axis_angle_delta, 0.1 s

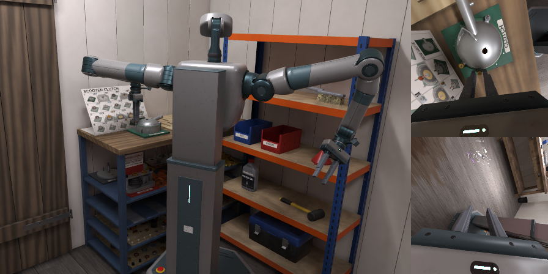R 16 -529 899, -64 30 -71, -31 74 60, 42. L 331 613 952, -1 0 -100, -61 -79 1, 21. Base. Camera -1478 -582 1470, 89 36 -28, 38 -92 4

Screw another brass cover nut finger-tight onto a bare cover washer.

right position: 0.0 0.0 0.0; rotation: 0.50 0.87 0.01 0.1; gripper: 4.3
left position: 0.0 0.0 0.0; rotation: 0.01 -0.01 1.00 32.5
base: 0.0 0.0 0.0
